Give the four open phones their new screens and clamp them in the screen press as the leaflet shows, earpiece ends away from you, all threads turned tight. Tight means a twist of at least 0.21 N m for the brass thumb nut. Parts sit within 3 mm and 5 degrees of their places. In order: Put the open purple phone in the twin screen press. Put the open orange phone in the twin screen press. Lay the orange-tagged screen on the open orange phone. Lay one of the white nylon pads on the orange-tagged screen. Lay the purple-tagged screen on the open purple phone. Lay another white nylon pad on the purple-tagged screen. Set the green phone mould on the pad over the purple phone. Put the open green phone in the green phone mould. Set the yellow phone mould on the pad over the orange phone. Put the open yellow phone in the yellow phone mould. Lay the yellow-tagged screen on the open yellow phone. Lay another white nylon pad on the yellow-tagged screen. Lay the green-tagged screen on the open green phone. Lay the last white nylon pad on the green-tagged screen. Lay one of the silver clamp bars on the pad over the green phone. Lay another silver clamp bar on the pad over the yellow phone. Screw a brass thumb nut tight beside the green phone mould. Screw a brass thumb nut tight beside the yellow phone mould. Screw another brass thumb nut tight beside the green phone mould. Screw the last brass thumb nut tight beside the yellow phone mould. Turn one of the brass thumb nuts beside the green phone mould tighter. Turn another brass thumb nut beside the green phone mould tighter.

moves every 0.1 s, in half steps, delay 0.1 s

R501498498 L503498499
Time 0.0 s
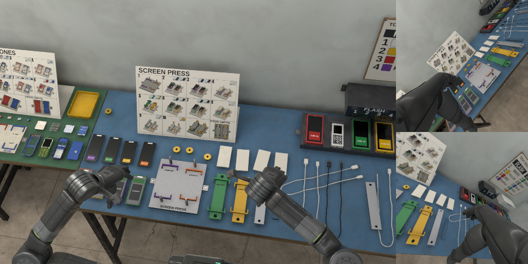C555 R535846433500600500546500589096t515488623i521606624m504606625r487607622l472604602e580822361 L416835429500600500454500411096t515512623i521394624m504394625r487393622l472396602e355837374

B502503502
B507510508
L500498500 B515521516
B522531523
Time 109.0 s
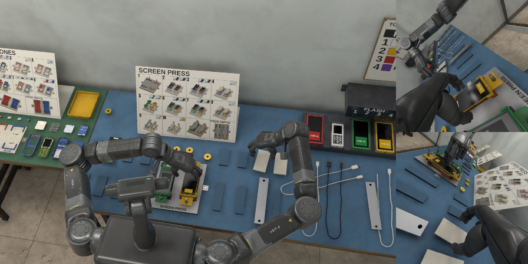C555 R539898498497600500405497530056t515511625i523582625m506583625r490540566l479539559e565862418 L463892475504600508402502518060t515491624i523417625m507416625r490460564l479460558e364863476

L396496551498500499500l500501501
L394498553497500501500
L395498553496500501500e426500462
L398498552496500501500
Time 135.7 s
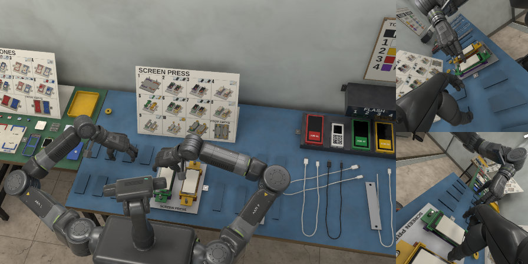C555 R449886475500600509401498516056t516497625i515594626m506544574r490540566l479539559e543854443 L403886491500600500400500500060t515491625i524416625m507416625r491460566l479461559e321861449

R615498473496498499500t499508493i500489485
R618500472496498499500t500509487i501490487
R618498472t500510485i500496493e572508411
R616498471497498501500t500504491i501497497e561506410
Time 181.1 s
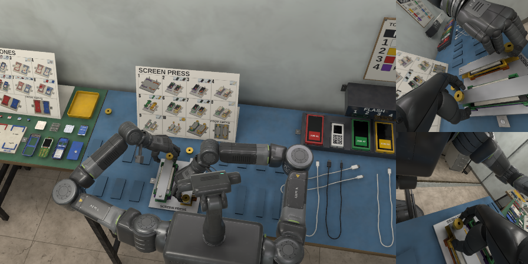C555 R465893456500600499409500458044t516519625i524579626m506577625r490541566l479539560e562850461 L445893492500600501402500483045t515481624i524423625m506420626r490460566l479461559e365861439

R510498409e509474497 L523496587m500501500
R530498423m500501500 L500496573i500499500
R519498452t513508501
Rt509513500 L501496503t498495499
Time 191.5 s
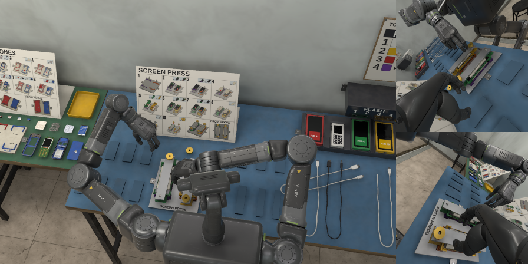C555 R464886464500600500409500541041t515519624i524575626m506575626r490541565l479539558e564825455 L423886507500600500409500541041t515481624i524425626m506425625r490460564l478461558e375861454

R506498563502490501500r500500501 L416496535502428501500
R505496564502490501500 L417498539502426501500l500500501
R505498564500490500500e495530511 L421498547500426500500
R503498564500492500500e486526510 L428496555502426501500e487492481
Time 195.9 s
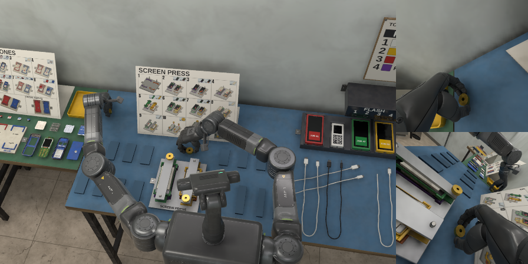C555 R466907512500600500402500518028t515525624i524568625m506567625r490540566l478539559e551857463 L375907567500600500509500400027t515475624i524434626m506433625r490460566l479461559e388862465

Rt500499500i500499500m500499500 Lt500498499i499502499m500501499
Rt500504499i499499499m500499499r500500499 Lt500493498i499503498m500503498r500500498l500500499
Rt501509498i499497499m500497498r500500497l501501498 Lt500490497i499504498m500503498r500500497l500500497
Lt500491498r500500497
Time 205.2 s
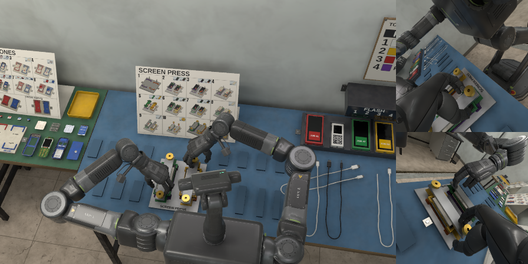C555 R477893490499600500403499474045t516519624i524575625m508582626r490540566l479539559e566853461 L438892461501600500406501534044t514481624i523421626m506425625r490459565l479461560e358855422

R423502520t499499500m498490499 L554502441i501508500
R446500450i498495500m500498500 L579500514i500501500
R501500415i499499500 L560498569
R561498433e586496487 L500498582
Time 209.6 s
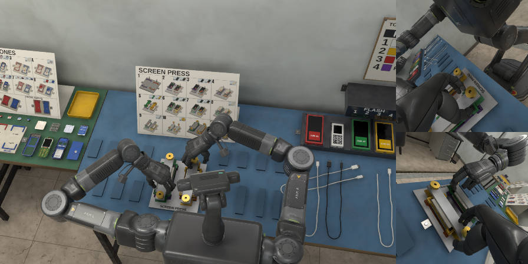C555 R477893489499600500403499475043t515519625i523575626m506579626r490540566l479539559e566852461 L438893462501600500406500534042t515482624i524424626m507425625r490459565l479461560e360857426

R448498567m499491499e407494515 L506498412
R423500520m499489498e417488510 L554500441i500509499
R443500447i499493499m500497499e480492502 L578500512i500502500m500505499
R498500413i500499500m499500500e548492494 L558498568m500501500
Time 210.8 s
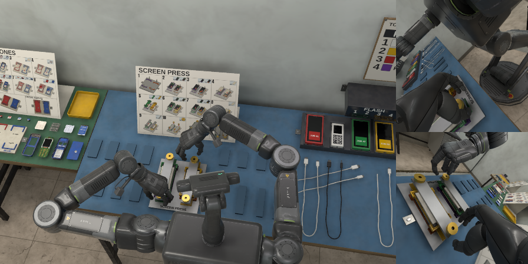C555 R467893497500600500403500474042t515518625i524576626m506574625r490540566l479539559e554852462 L441893449500600500406500534042t515482624i524425625m506424626r490459565l479461560e357853415

R558498434m500501501e586496487 L499496584
R582498479t509507500e573504487 L448496553
R556494549e516506497 L422496482t497497500
R502496582t501501500e444506512 L444498424t499499500
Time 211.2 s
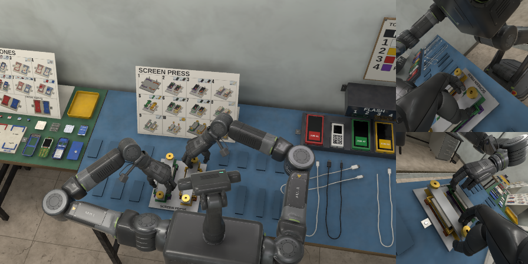C555 R477893490499600501403499475045t515518624i524576626m507580626r490540566l479539559e566852461 L439893462500600500406500534043t515482625i524425626m506425626r490459565l479461560e360857427

R448500566e407500517 L504500413
R425500519t499500500i497493499m499489498 L554502441i500509499
R445500447i498494499m500498499 L577498514i500502500m501504499
R500498414i500499500 L558498568
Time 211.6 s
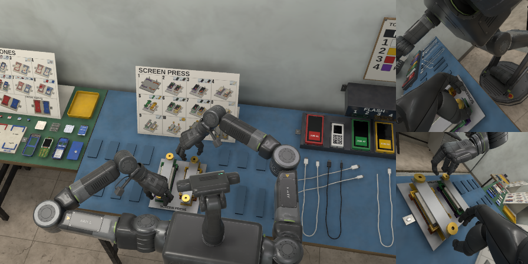C555 R469893498499600500403499474042t515518624i524576626m506575625r490540566l479539559e554852462 L439893450500600500406500534042t515482625i524425626m506424626r490459565l479461560e357853415

R560498435t502501500m500502500e586496487 L500496582i500499500
R585498476t512505501e576500486 L449496555t492491499
R557496545t507505500e515502498 L424496481
R502496582t502501500e444506512 L443498426t500499500
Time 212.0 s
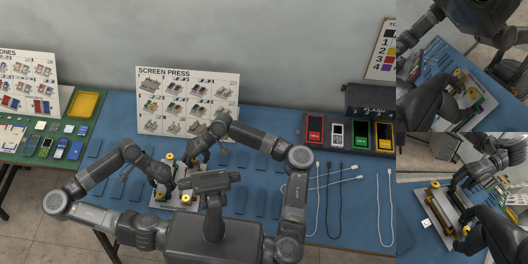C555 R477893489499600501403499475045t515518624i524575626m507580626r490540566l479539559e566852461 L439893462500600500406500534042t515482624i524425625m507425625r490459565l479461560e360858427

R447500569t500501500m498491499e404502518 L504500413
R423500524t499500500m499488498e417494510 L555502444t500501500i501508499m501506499
R446502450i498494499m500497500e485492502 L579500514i500502500m500504499
R498498413i499499500m501500500 L563498568
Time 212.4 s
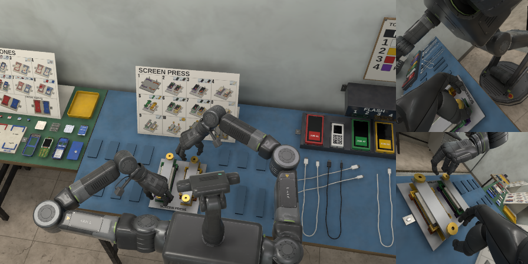C555 R467894497500600500403500474041t515519624i524576626m506574625r490540566l479539559e554852462 L441893449500600500406500534042t515481624i524425625m507424625r490459565l479461560e357853415

R540498433m500502501 L518496570i500499500
R544496472t511507501m500501500 L482494536t492490499
R526496517t506506500 L462496488t498496500
R503498532t501502500 L468500463t500499500
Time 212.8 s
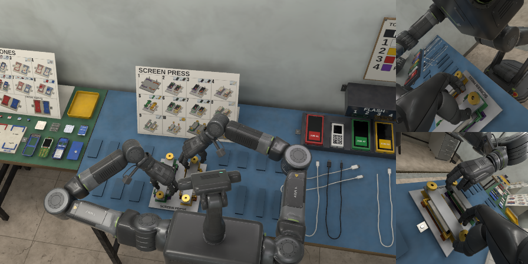C555 R473893489499600501403499475042t515518625i523575626m506575625r490540566l479539559e563851461 L443893460500600500406500534042t515482624i524425625m506425625r490459565l479461560e360859429

R494500527t499500500 L483500467
hold
L503498497
hold
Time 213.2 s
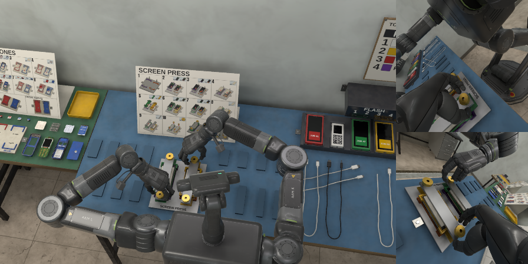C555 R472894493500600500403500475041t515519625i523575626m506575625r490540566l479539559e560853462 L439893455500600500406500534042t515481624i524425625m506425625r490459565l479461560e358855421

hold
hold
hold
R499496496 L499498497
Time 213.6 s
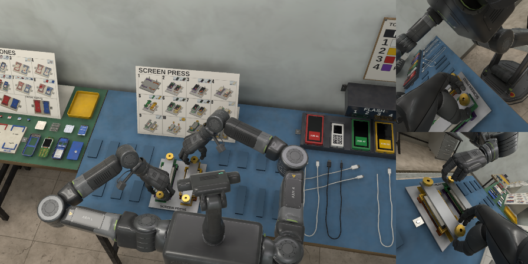C555 R472894493499600500403500475042t515519625i523575626m506575625r490540566l479539559e560853462 L440893455500600500406500534042t515482624i524425625m506425625r490459565l479461560e358855421

R499496496 L499498496
hold
hold
R501498498 L501496498
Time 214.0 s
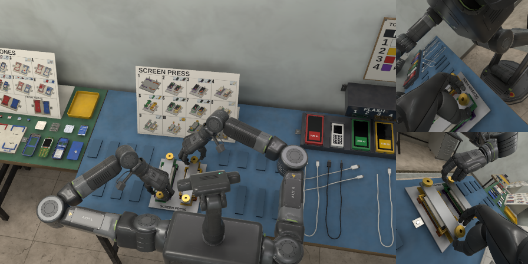C555 R472893493499600500403500475042t515519625i523575626m506575625r490540566l479539559e560852462 L439893455500600500406500534042t515482624i524425625m506425625r490459565l479461560e358855420

R501498498
Rt500504500i500495500m500496500 Lt500497500i500503500m500503500
Rt500505500i500494500m500495500 Lt500495500i500504500m500504500
Rt500505500i500494500m500495500 Li500504500m500504500
Rt500505500i500494500m500495500 Lt500496500i500504500m500504500
Rt500505500i500494500m500495500 Lt500496500i500504500m500504500
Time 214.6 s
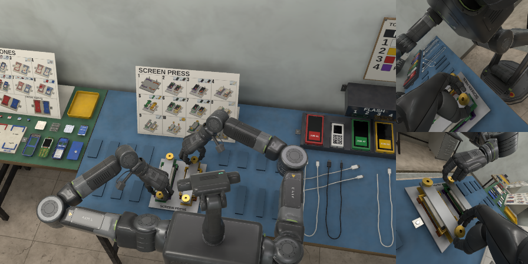C555 R472893493499600500403500475031t515523625i523569626m506570625r490540566l479539559e560852462 L439893455500600500406500534034t515477624i524429625m506429625r490459565l479461560e358855420

Rt500505500i500494500m500495500 Lt500496500i500504500m500504500
Rt500500499i500493500m500495500 Lt500496500i500504500m500504500
Rt500503499i500497499m500499500 Lt500496500i500504500m500499500
Rt501516496i499492497m500495498r500500499l500500499 Lt500501500i500504500m500499500
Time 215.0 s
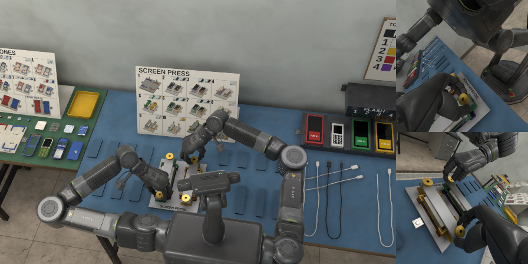C555 R471893493499600500403499475025t515524625i524564627m506565626r490540566l479539559e560852462 L439893455500600500406500534026t515473624i524434625m506432625r490459565l479461560e358855420

Rt502528491i498488495m499490495r500500497l500500497 Lt500499500i500501500m500502500
Rt503534488i498484494m499487494l501500497 Lt501487497i499506499m500508498r500500499l500499498
Rt503532488m499487494r500500497 Lt502479494i498509497m499511496r500500497l501500497
R501496498500504500500m500486494r500500497l501501498 L501500498500504500500l501499497
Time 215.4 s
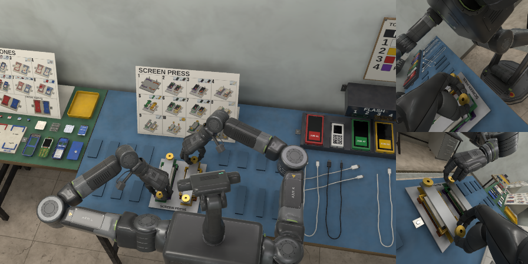C555 R472894493500600500403500475021t516528624i524563625m506564625r490540563l479539556e560852462 L439893455500600500406500534023t515472624i524435625m507433625r490459565l479461559e358855420

R499498497500518500500l500500498 L503500499500520500500t502479493i499510497m499510496r500500497l501499497
R498498499500534500500t502530489r500500497l500500498e521480494 L503498499499534502500t502478493i499510497r500500497
R500498500500542500500t502524492i497489497m500490496l500500498 L503498499501544503500t502476492i499511497m500511496l500500498
R500498500499546502500t503526490i497489496m499488495r500501497l500501498 L503498499502544501500t501473490i498512496m500512495r500500497l500500498
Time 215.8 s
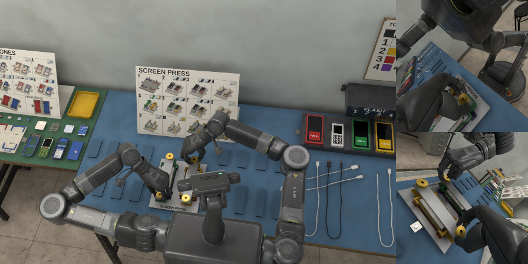C555 R472894493500600500401500488021t514527624i525561625m506565625r490540560l479540554e562851461 L439893455500600500412500547021t517471624i524436625m505434625r490459561l479460555e359857424

R500498500499546502500t505530489i497488496m499487494l500501498 L503498499500544500500t499471488i498513495m500513494l500500498
R500498500500546500500t507531488i497486495m499485494r500501498 L503498499500544500500m500513495r500499497l500499498e519512546
R500498500500544500500r500501498l500501499e511454491 L503498499500546500500t496472489l500499498
R500498500502546501500t510531488l500501499 L503498497500546500500t494473489
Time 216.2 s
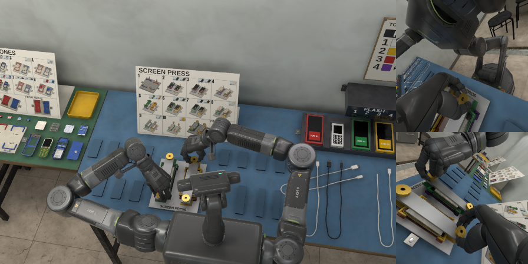C555 R471894492500600499401500517020t511528624i524561625m506565625r490541557l478541552e567846460 L439893455500600500429500570019t521469624i524436625m505435624r490459558l479459553e362860433

R500496500502546501500r499501499 L503498497499546502500t492473489r499499499l500499499
R500498500500546500500 L503498497499546502500
R500496500500546500500t513531488r500501500 L503498499500546500500
R500496500500542500500 L503498499500542500500t490473489r500499499
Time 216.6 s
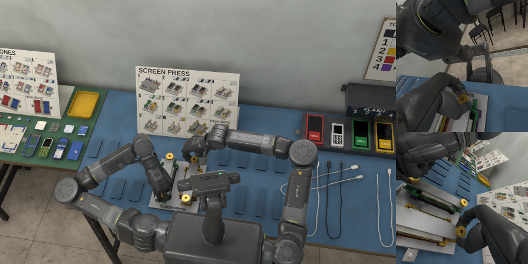C555 R471894492500600499410500544020t509528624i524560625m507565625r490542556l478542551e568837458 L439893455499600500452500588017t522469624i524438624m505435625r490458557l478458551e366863441

R500498500502528501500t515532487m499485493 L506498500500526500500t489474489i498509497m501513494
L508498500500512500500
Rt516532487 Lt487475489i498508498m501514494
hold
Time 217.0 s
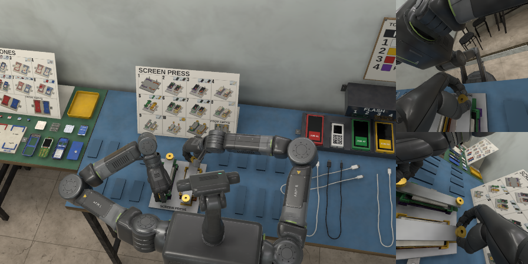C555 R471894492500600500418500557020t509528624i524560625m507565625r490543556l478542551e567832457 L439893455500600500465500594016t522468623i524439624m506434625r490457556l478458551e369864446

Rt514529490i497489496m499486494 Lt492477491i499507498m500513495
R502496501t508514497i498495499m499493498 Lt495490497i500503499m500506498
Rt500499500i500501500m500500501 Lt500501500i500500499m499500500
Rm500501500 Li500499500m500499500
Rt501499500i500501500m500502500 Lt498501500i500499500m500498500
Rt501499500i500502500m500502499 Lt498501500i500498500m500498500
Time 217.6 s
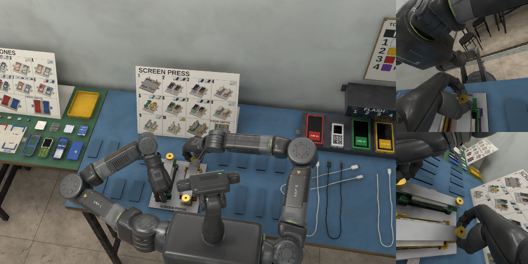C555 R471893493499600500418499557024t508525624i525562625m507566626r490543556l478542551e567832457 L439893455500600500466500594020t525470624i524437624m506433625r490457556l478458551e370864446

Rt501497500i500503500m500504500 Lt498503500i500497500m500496500
Rt504492500i500512500m500509500r500499502l500498504 Lt494511500i500489500m500492500r500501502l501502502
Rt505493500i500514499r500498506l500499503 Lt491512500i500487501m500494500r500502506l500501503
Rt504496500i499509500m500504500r500498506l501498506 Lt493508500i499491501r500501504l501502506
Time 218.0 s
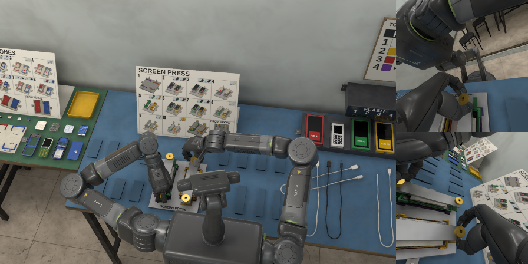C555 R471893493500600500418499558032t510522624i525567625m507571625r490542557l478541552e567832457 L440893455500600500466500594030t522475624i524432624m506428625r490458557l478459552e370864446

Rt503499500r500499502l501500503 Lt497502500i499498500r500501503
Ri499499501r500500502l500500503 Lr500500502l500500503
Rr500500503l500500502 Ll500500502
Rt501501500i500499500r500500504 Lr500500502l500500502
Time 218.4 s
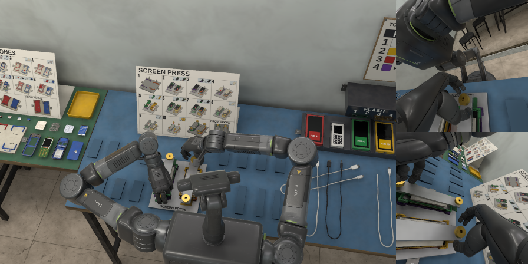C555 R471893493500600500418500558043t514518624i524576625m507576625r490540562l479540557e566832457 L440893455500600500466500594043t516482624i523424625m506425625r490459561l479461557e370864446

Rr500500502 Lr500500502
Rr500500501l500500501 Lt499500500r500500502
Rr500500501 Lr500500502
hold
Rl501499501 Lr500501501
hold
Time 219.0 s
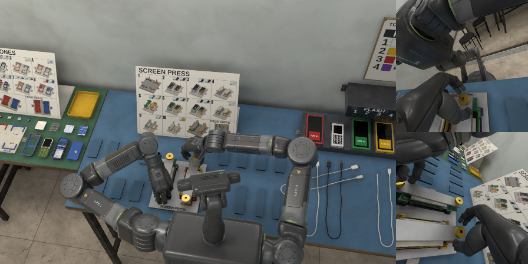C555 R471893493500600500418500558042t515518624i524575626m507575625r490540566l478540559e566832457 L439893455500600500466500594042t515482624i523424625m506425625r490459565l478461559e370864446

hold
R503500499 L503498497
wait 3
R501482496 L504498499500484500500
R503464497 L506498500500468500500
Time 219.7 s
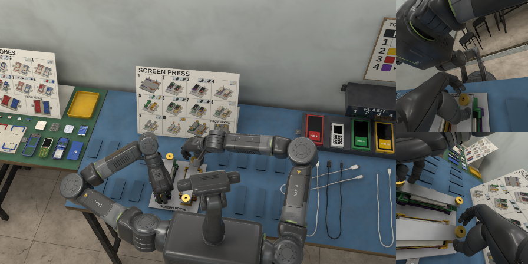C555 R471894493500600500418500558042t515518624i524575626m507575625r490540566l479539560e566832457 L440894455500600500466500594042t515482624i523424625m506425625r490460566l479461559e370864446

R505446497 L506498500502456501500
R512440495 L503496499502456501500
R534438492e529470480 L503496499500456500500
R562446488 L502498501501456498500
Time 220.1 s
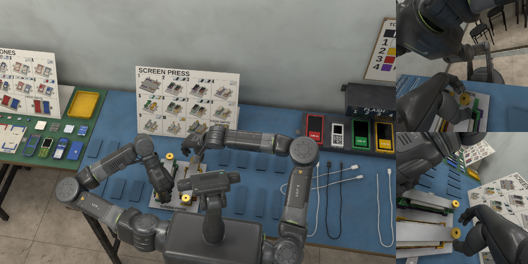C555 R472886493499600500418499558042t515518624i524575626m507575625r490540566l479539560e568829456 L440894455499600500445499583042t515482624i523424625m506425625r490460566l479461559e366863441

R584464484 L503498499501456498500
R596482482 L501496498500456500500
R596496482e580510464 L501498498500456500500
R589498484e570508463 L501498498500456500500
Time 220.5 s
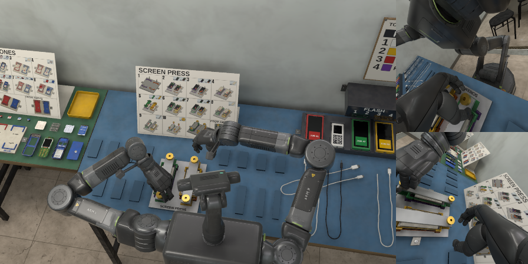C555 R486878490499600501418499558042t515518624i524575626m507575625r490540566l479539560e580826450 L440893455500600500423500564042t515482624i523424625m506425625r490460566l479461559e362860433

R571498487e559506466 L501498498502456501500
R554498489 L501498498500460500500
R530498492 L501498498501474498500
R514498496
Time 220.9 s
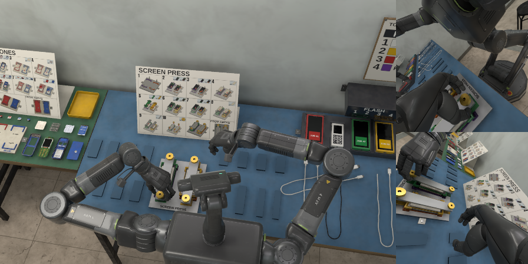C555 R499879488499600501418499558042t515518624i524575626m507575625r490540566l479539560e593828443 L440893455499600500409499542042t515482624i523424625m506425625r490460566l479461559e359856424

hold
hold
Lt500498500i500501500m501502500
Lt500496500i500504500m501505500
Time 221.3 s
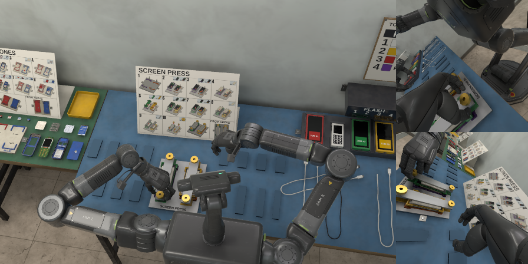C555 R501879488500600500418499558042t515518624i524575626m507575625r490540566l479539560e594828443 L440894455500600500406500535042t515482624i523424625m506425625r490460566l479461559e358855421

hold
Lt500496500m500505500
Lt500497500i500503500m500505500
Lt500497500m500505500
